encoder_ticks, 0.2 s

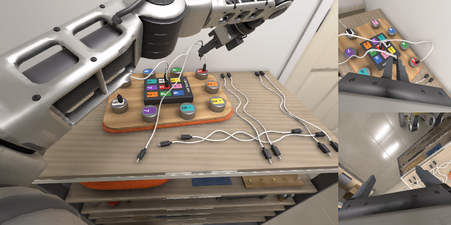R joints -6 115 28 105 -60 101 -154, 343 -381 292, 0 0 -100, 0 100 0, 110. L joints 104 -6 -112 33 74 -103 -76, 621 156 224, 20 67 -71, 96 -29 0, 12. Torso joints 347. Base. Head 26 43. Camera 114 36 425, 65 32 -69, 44 -90 0
1976,3360,2363,3243,1368,3202,294,110,3232,1978,778,2422,2892,871,1187,12,347,0,0,2048,2344,2543

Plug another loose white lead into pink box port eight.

1976,3360,2363,3243,1368,3202,294,110,3232,1978,779,2421,2893,871,1186,0,347,0,0,2048,2344,2543
